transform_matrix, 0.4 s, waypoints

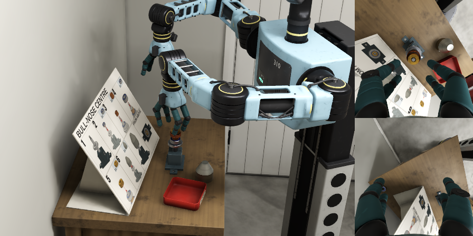R 342 -377 200, 0 0 -100, -65 76 0, 112, tips 19 -66 131, 19 66 131, -19 66 131, -19 -66 131. L 395 -109 159, 0 0 -100, -40 92 0, 52, tips 19 34 131, 19 -34 131, -19 -34 131, -19 34 131. Base. Camera 895 1344 1108, -29 -81 -52, -95 33 2
right matrix: -0.761 -0.649 -0.003 0.342 -0.649 0.761 0.000 -0.377 0.003 0.002 -1.000 0.200; gripper: 0.112; thumb: 0.019 -0.066 0.131; index: 0.019 0.066 0.131; middle: -0.019 0.066 0.131; ring: -0.019 -0.066 0.131
left matrix: -0.917 -0.398 0.001 0.395 -0.398 0.917 -0.001 -0.109 -0.001 -0.002 -1.000 0.159; gripper: 0.052; thumb: 0.019 0.034 0.131; index: 0.019 -0.034 0.131; middle: -0.019 -0.034 0.131; ring: -0.019 0.034 0.131
base: 0.000 0.000 0.000

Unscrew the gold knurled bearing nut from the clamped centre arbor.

right matrix: -0.761 -0.649 -0.004 0.342 -0.649 0.761 0.000 -0.377 0.004 0.002 -1.000 0.200
left matrix: -0.917 -0.398 0.001 0.396 -0.398 0.917 -0.001 -0.110 0.000 -0.002 -1.000 0.141; gripper: 0.028; thumb: 0.019 0.022 0.131; index: 0.019 -0.022 0.131; middle: -0.019 -0.022 0.131; ring: -0.019 0.022 0.131
